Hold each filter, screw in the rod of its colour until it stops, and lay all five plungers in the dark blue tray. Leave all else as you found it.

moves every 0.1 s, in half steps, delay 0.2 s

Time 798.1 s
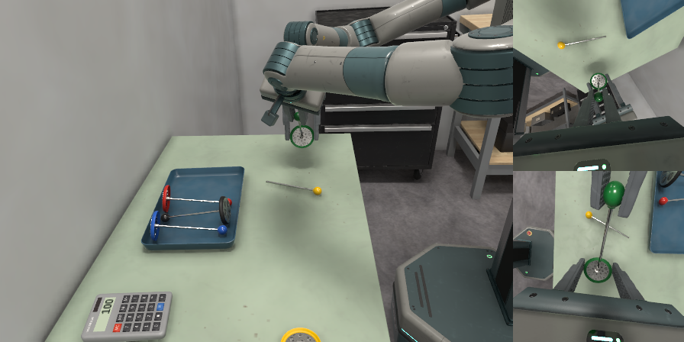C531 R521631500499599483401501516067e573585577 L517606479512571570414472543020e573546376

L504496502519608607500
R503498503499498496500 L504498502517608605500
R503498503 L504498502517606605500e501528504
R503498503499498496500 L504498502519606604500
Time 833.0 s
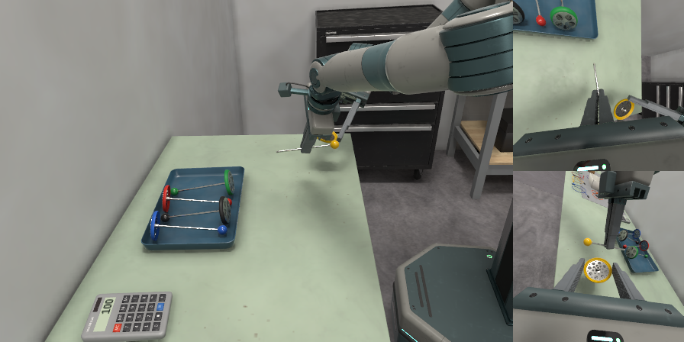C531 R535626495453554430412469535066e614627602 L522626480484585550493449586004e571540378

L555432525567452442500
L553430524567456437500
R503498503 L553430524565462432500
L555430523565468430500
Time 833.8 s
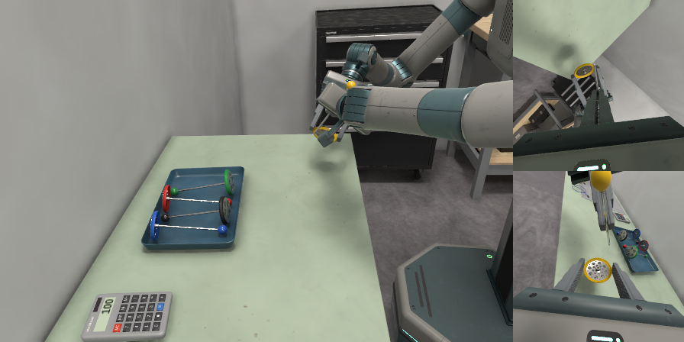C531 R535626495453554430412469535066e614627602 L539604487493537593418445515004e593554361

L516502543529498464500
L502526542
L496532531
L497526517
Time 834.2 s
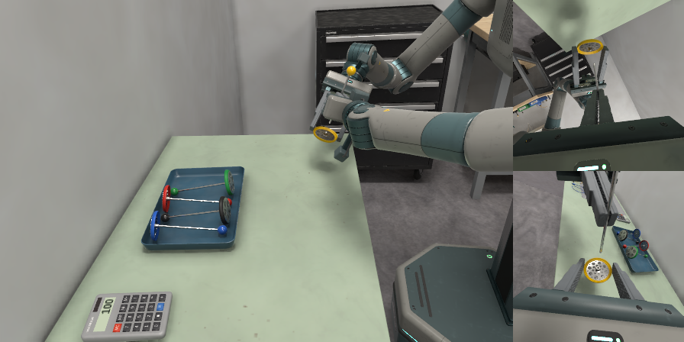C531 R535626495453554431412469535066e614627602 L544600493496515599405470501004e595563361

hold
L503504503
hold
hold
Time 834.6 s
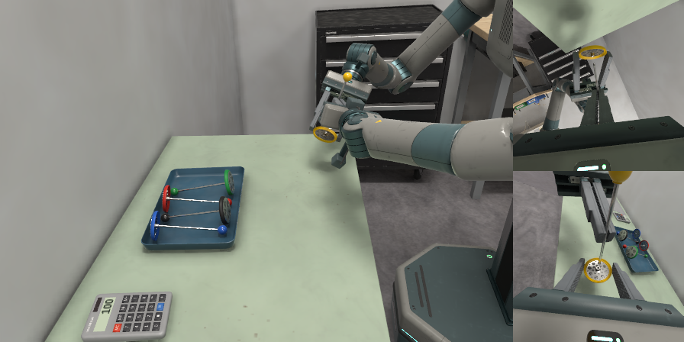C531 R535626495453554430412469535066e614627602 L543604495497514599404471501004e593568364

hold
L500506503
L498514507497498500500
L497520508
L496520507
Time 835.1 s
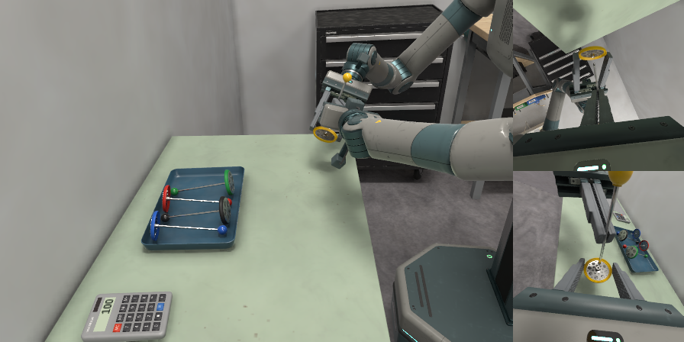C531 R535626495453554430412469535066e614627602 L543605496497514599404471501004e593568364

L497518506499500501500
L498514504499500501500
hold
L501504501499502501500
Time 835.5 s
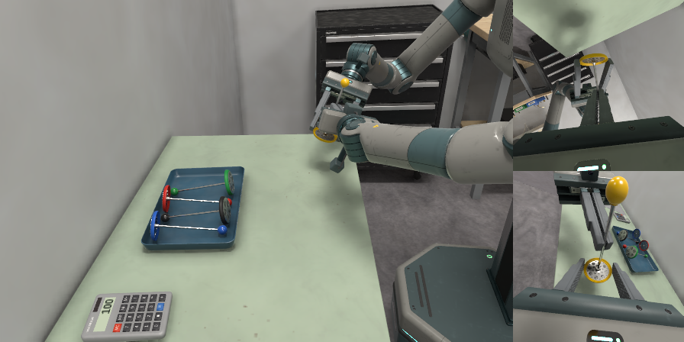C531 R535626495453555431412469535066e614627602 L542608497496515599404471501004e592570365

L501502501496512501500
L503502503491524503500
L501502504487540504500
L503502503483552505500e419468555
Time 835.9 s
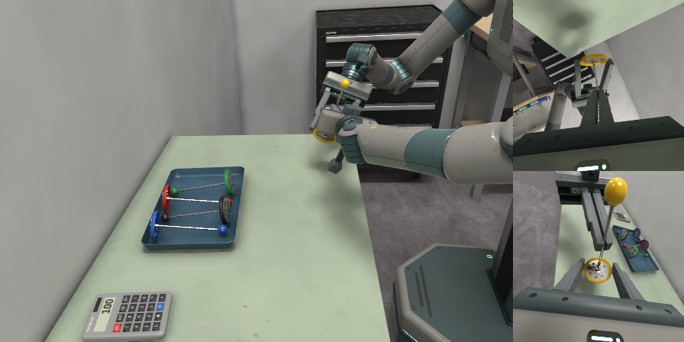C531 R535626495453555431412469536066e614627602 L542609497499516599405470504004e591570365

L503502503480560508500
L503502503480562508500
L504502502479562509500
L504502502480562508500
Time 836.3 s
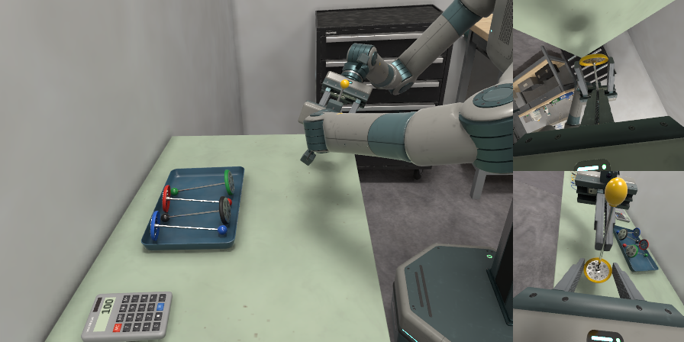C531 R535627495452555431412469536066e614627602 L542609497528525593411469535004e580565373

L504502502479564509500
L504502502479564507500
L504502502480564508500
L503502500480564508500
